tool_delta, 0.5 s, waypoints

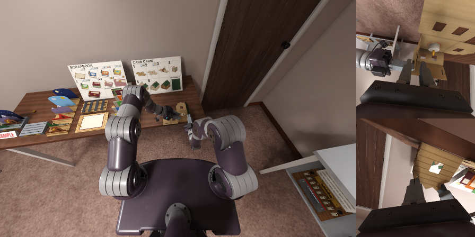R 84 747 497, -13 -1 99, -86 49 -11, 1. L 2 745 498, 80 59 9, -12 1 99, 24. Base. Head 0 57. Camera 839, 0 84 54, 100 0 0

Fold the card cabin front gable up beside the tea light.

R501500500500500500499 L501500485500500500500 B500500500 E499500
